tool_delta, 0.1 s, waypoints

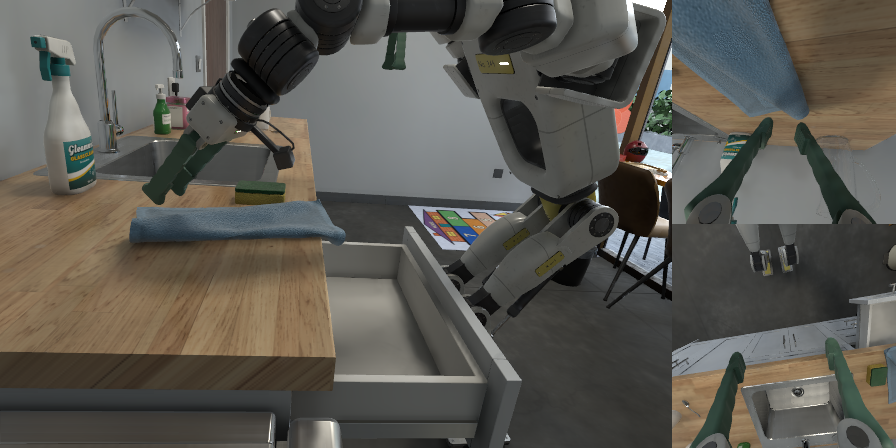R 151 -30 1184, 0 100 0, 8 0 -100, 124. L -229 174 581, -63 76 14, -23 -1 -97, 35. Camera 1164, 3 34 94, 100 -8 0

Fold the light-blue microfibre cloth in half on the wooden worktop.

R500500500500500500500 L483467532510502511500
